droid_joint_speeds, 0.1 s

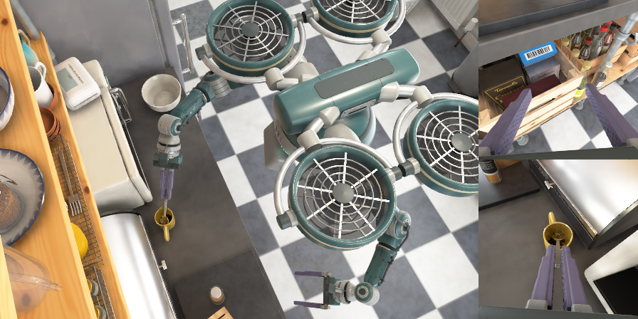R joints 58 26 -50 73 -105 60 -27, 504 -42 1025, 39 61 -68, 84 -54 -1, 9. L joints -36 27 41 87 98 -68 99, 218 369 865, 66 -44 -61, -47 -88 13, 80. Torso joints 632. Camera 469 435 2260, -17 -37 -91, -92 40 1

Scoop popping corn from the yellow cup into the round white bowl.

[-0.45, 0.21, 0.23, 0.24, 0.25, -0.44, -0.37, 1.00, 0.00, 0.00, 0.00, 0.00, 0.00, 0.00, 0.00, 0.00, 0.000]
